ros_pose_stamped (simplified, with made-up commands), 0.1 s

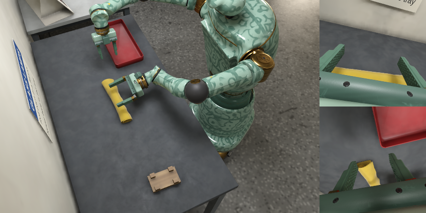R 662 -220 104, 1 28 -96, -100 0 0, 65. L 707 22 86, 98 -1 -22, -1 -100 0, 110. Base. Camera 834 831 1149, -22 -52 -82, -92 39 0
right_pose: {position: {x: 0.6622, y: -0.2195, z: 0.1038}, orientation: {x: -0.700, y: 0.700, z: 0.098, w: 0.101}}
right_gripper: {position: 0.0645}
left_pose: {position: {x: 0.7069, y: 0.0216, z: 0.0857}, orientation: {x: 0.779, y: -0.002, z: 0.626, w: 0.004}}
left_gripper: {position: 0.1100}
base: {forward: 0.0000, left: 0.0000, turn_left: 0.000}

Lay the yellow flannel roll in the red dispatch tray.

right_pose: {position: {x: 0.6712, y: -0.1667, z: 0.0987}, orientation: {x: -0.703, y: 0.687, z: 0.113, w: 0.146}}
left_pose: {position: {x: 0.6954, y: 0.0745, z: 0.0939}, orientation: {x: 0.780, y: -0.001, z: 0.626, w: 0.003}}
